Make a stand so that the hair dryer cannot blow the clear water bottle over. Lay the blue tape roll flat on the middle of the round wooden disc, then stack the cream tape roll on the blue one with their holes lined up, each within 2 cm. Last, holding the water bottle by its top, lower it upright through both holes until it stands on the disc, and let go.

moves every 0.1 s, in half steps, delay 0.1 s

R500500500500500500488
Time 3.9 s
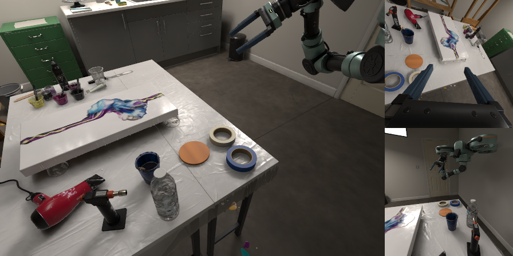C542 R533562427421561509485466593080e619587440

R499506496500498500500e508500499
R498516488499496498482e520498502
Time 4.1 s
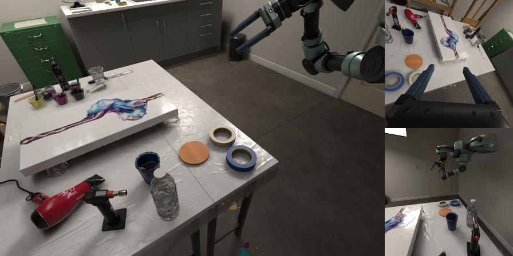C542 R532563427421561509484466593068e619587440

R496536476497492497500e520512496
R493558460494486496487
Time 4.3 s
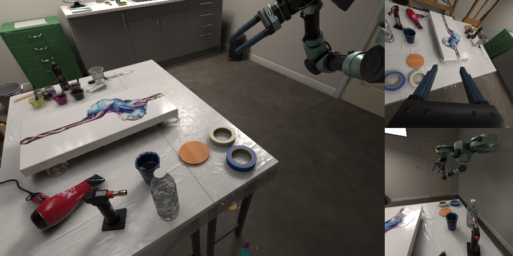C542 R532568423422562505480467592049e622588440

R494574449494482494500
R494582443493482492500
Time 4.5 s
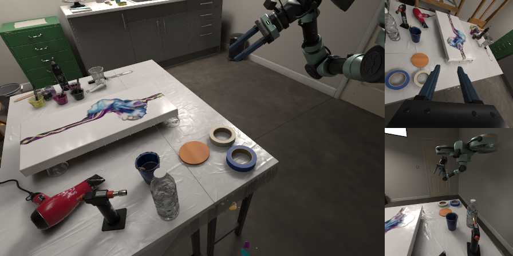C542 R531577417423564498472470591043e622594437

R495586441493480492500
R497586440492480490500
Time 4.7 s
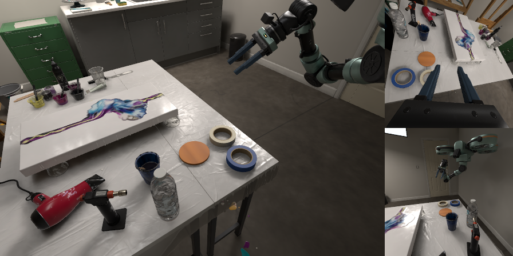C542 R531587410426566490464474590043e622602433

R500586439490480491500
R504586435491480492500
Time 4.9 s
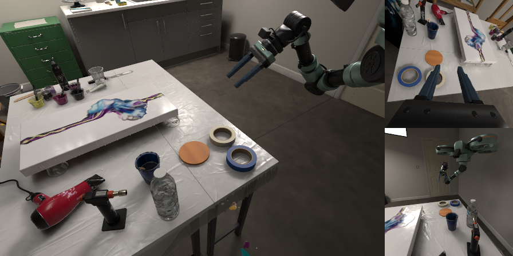C542 R531596403429568482457478588043e623608428

R508584436493480492500
R512584437492478490500
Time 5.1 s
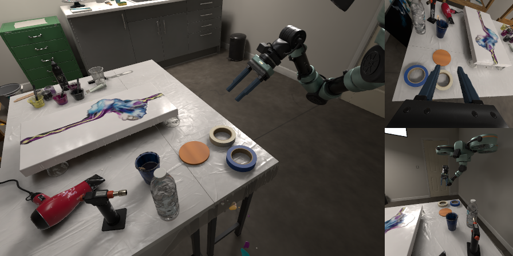C542 R532605396433570475450482584043e624615421

R517582437492478490500
R524580435492480490500
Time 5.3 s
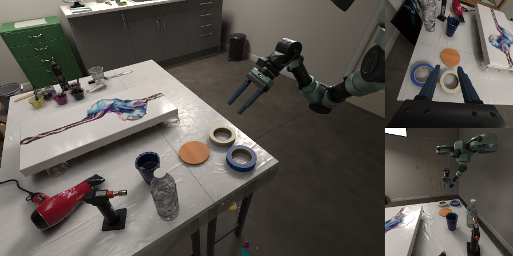C542 R533612391436571469444485581043e626621413

R535576433493480492500
R542570435493480492500e550522447
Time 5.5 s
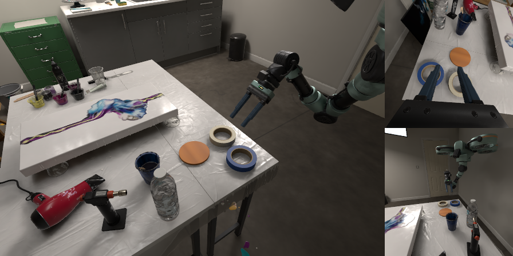C542 R537621383441571462438489577043e629627403

R547566438492480490500e563498481
R548566442492480490500
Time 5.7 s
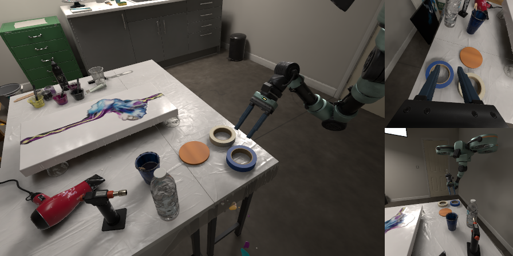C542 R543630375448572454430494571043e636627401

R540560451493484492500
R532552464496486493500
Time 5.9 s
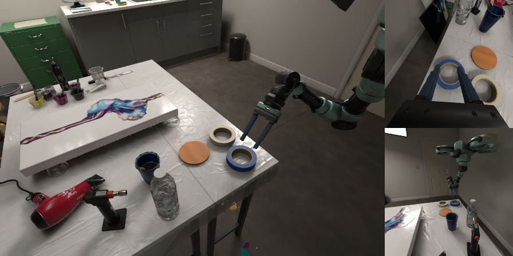C542 R546635371451572451427497568043e643625401

R522538478496490495500e525492500
R511524490497494497500
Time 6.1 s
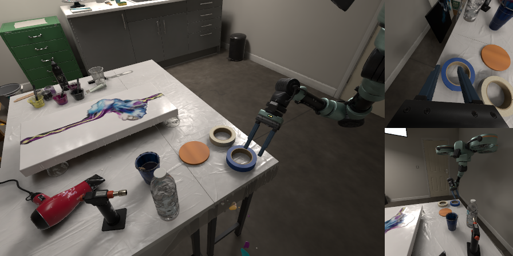C542 R549640368455572448424500565043e647624401

R505514496499496498500
hold
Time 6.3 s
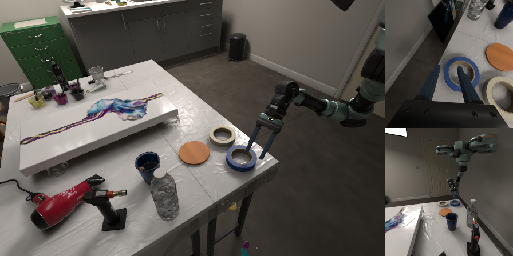C542 R549641368456572447423500564043e647624401

hold
R500500500
R499506498
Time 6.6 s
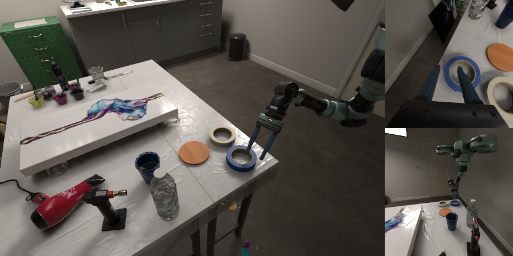C542 R549641368456572447423500564043e647624401

R497516497
R494528494
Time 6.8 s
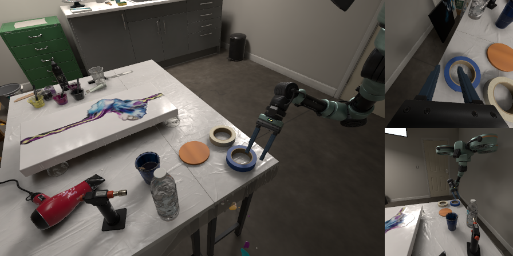C542 R549643367456572447423500564043e647623401

R491534492e507500496
R494534494e506500494
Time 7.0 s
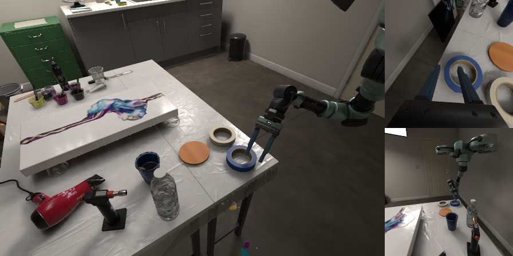C542 R548646367456572447423500564043e648623401

R496528495e505500496
R497520497e504500499
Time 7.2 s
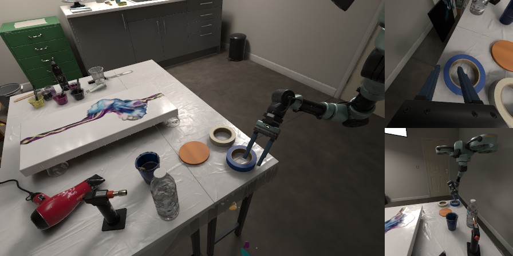C542 R547649366456572447423500564043e648623400

R497510499e502502499
R498504501
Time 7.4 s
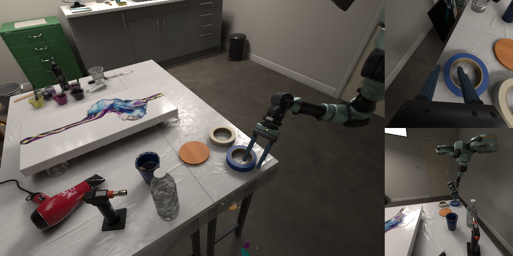C542 R547651366456572447423500564043e648623400

hold
R500500500501500502460
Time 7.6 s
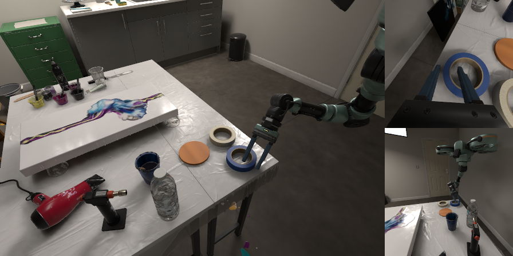C542 R547652366456572447423500564043e648624400

R500500500501500502460
R502500499500500500460
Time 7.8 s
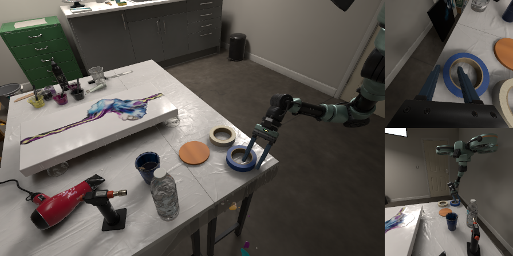C542 R547652366455572447423499564028e649623400

R502500499499500498472
hold
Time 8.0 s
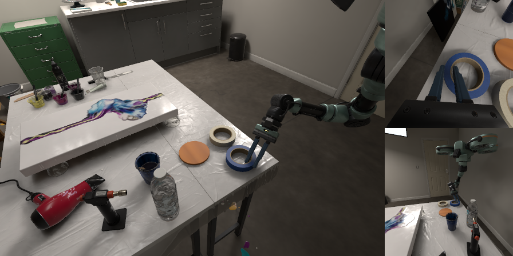C542 R547652366455572447423500564018e649623400

hold
hold
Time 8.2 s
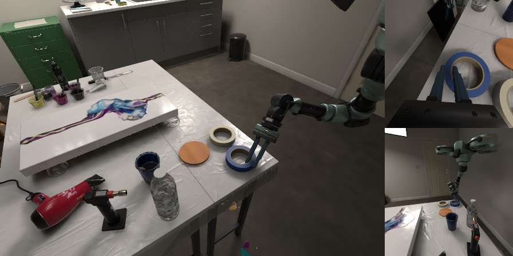C542 R547652366456572447423500564018e649623400

hold
Re503492514
Re504476543
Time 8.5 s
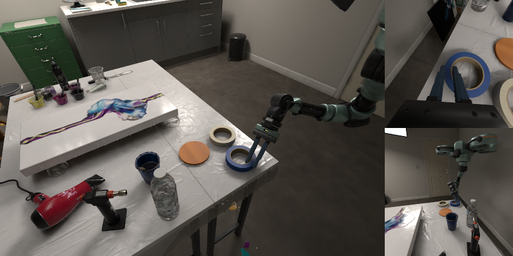C542 R547652366456572447423500564018e649623401

Re503462565
Re500454570
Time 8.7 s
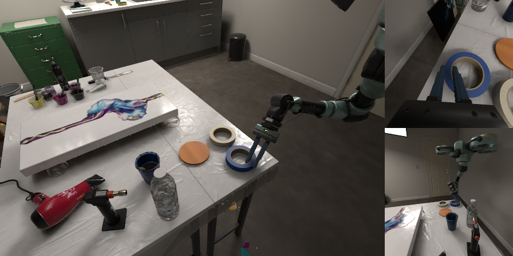C542 R547652366456572447423500564018e649619409

Re496448571
Re489446569
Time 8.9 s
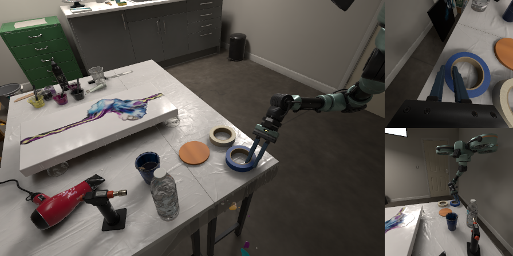C542 R547652366456572447423500564018e648613416

Re486442566
Re481438563
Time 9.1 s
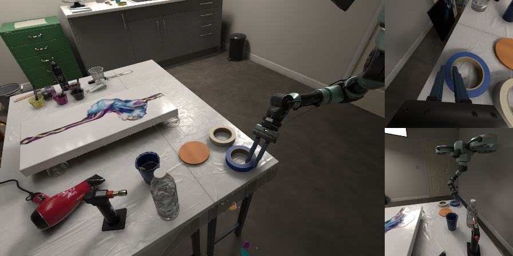C542 R547652366456573447423500564018e647607424

Re475436559
Re470436554
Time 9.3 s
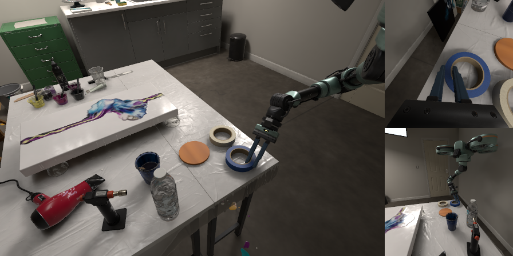C542 R547652366456572447423500564018e644599430

R500498500e470442544
R500486500e483462525
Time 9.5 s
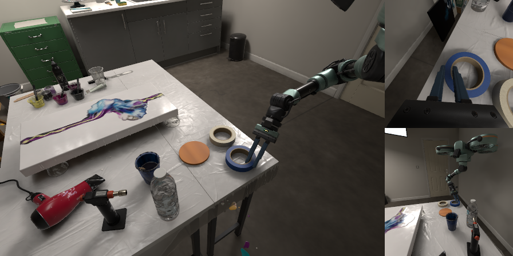C542 R547652366456573447423500564018e640593435

R494468500501502502500e496480512
R484444501501506502500e494488508
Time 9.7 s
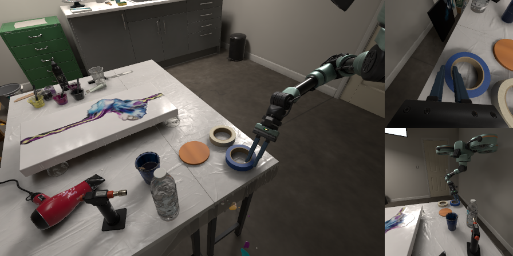C542 R547648366455572447424500565018e639590437

R468430505500514500500e483498506
R440436510500524500500
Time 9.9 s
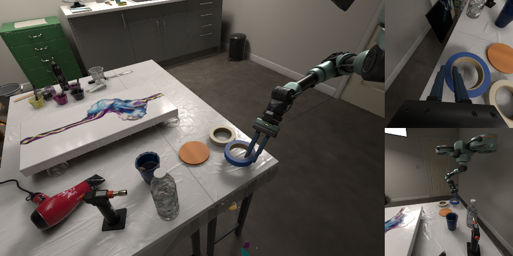C542 R542639366452573451429500570018e638590438

R415454512500532500500
R401482514499536503500
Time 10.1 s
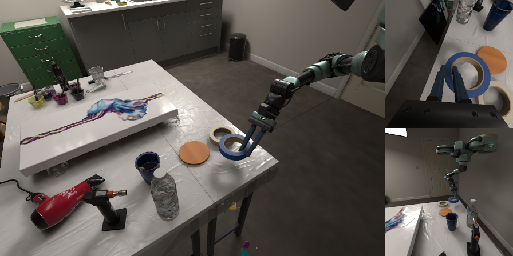C542 R531635368446573457438500579018e630593437

R398504515499538503500
R399516515501538502500e423544473
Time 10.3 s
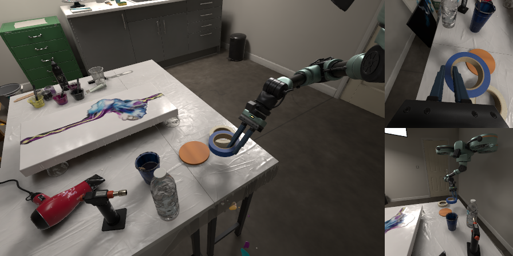C542 R520636369440572465450501587018e622598435

R401524514501538502500e422538469
R406528515501536502500e428538461
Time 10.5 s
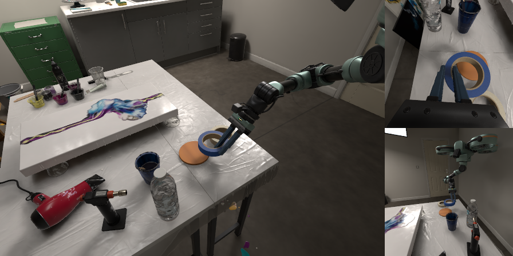C542 R509639371436572474463501593018e613602432

R417530515502532499500
R432528512503526501500
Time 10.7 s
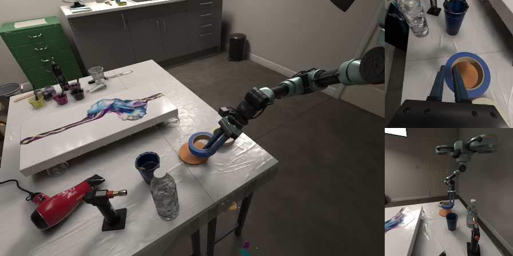C542 R502641372434573480471501596018e605606427

R451526510501520502500
R473522507501514502500
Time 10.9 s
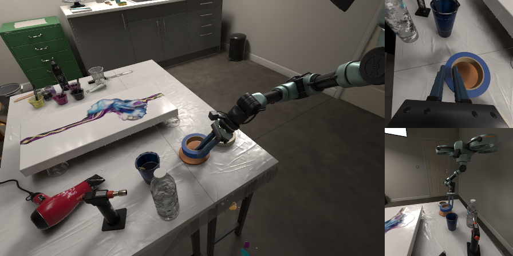C542 R496644373432572486480500598018e601608424

R489516504503508501500
R496508501
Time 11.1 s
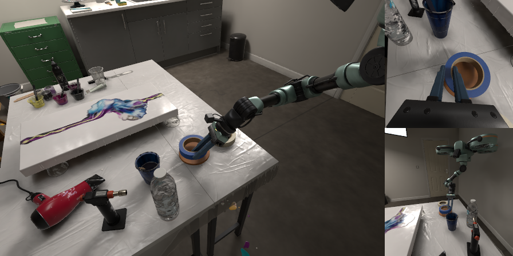C542 R495645373432572488482500598018e601610422

R498502501500500500500
R500500500
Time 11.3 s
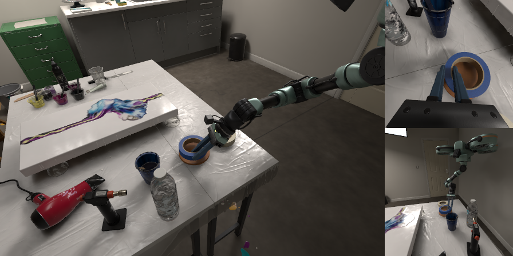C542 R495646373432572488483500598018e601610422

hold
hold
R503504501
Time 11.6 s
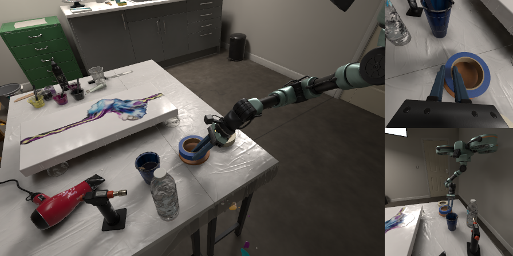C542 R495646373432572488482500598018e601610422

R504508501
R504514501
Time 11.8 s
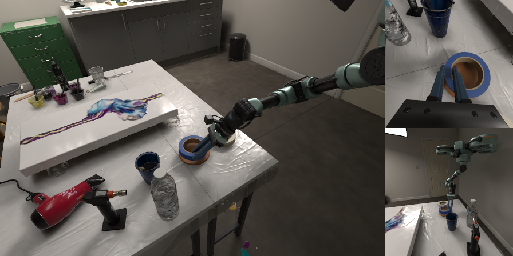C542 R495646373432572488482500598018e601610422

R504514499
R502510499499500498500
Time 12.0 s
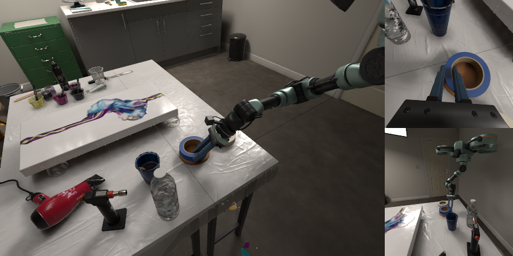C542 R495648373432572488482500598018e602611422

R500506500499500498526
hold
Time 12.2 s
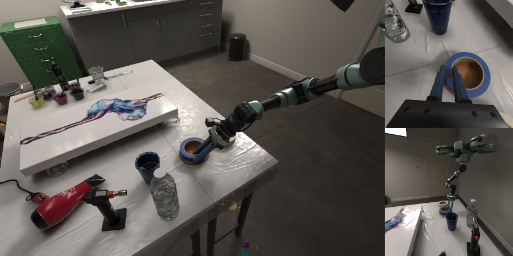C542 R495649373432572488483500598018e602611422

R502502499
hold
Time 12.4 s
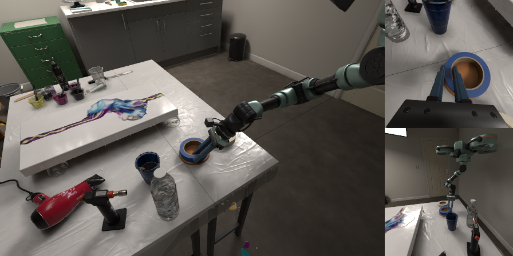C542 R496649373432572488482500598018e602611422

hold
hold
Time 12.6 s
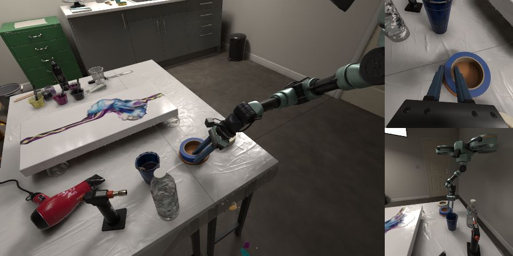C542 R496649373432572488482500598039e602611422

hold
hold
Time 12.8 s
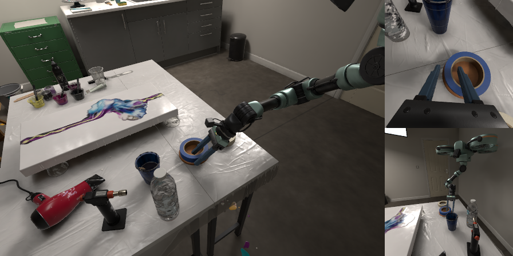C542 R496649373432573488482500598044e602611422

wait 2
R504488501
R512472504
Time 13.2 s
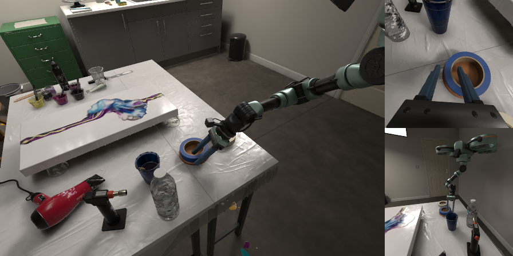C542 R497648373432573488482500598044e602611422

R529454516500502500500
R548446530501504502500
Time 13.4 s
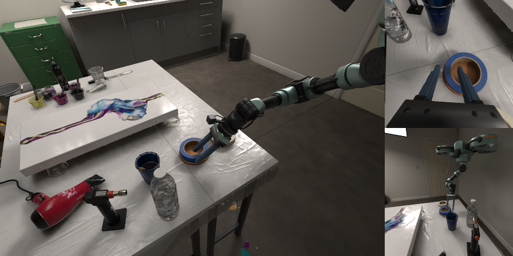C542 R499644375432572488483500599044e604610424

R565456543501506502500
R578470556501508502500
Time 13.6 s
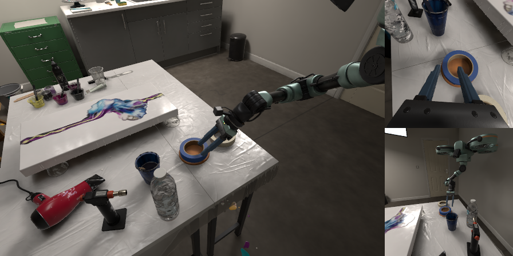C542 R508637381431572490486500599044e612608427

R581488559501506502500
R576500557500506500500
